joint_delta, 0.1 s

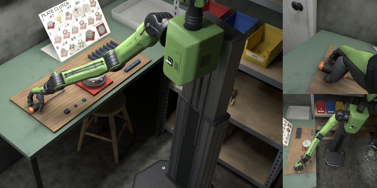R joints 17 32 61 -51 83, 548 -522 891, 35 8 -93, 22 -98 0, 51, tips 15 14 125, 24 80 126, 7 79 125, -10 40 66. Torso joints 858. Base. Camera 992 885 2317, -45 -57 -69, -80 60 4

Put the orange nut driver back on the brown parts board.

R515505526436474501t500499500i500500500m500500500r500500500 B500500500
